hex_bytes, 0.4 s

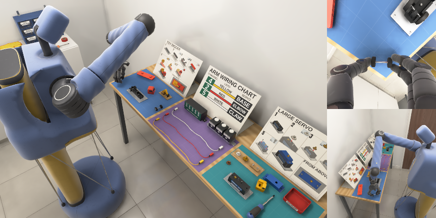R -347 1106 1524, -1 100 -2, -27 -2 -96, 49, tips 0 -36 176, 15 35 178, -15 36 178. Base. Camera 1154, 0 69 72, 100 0 0

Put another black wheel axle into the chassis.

ADE9AF6C68067E9B1AC68800800800800800800800800800800800800
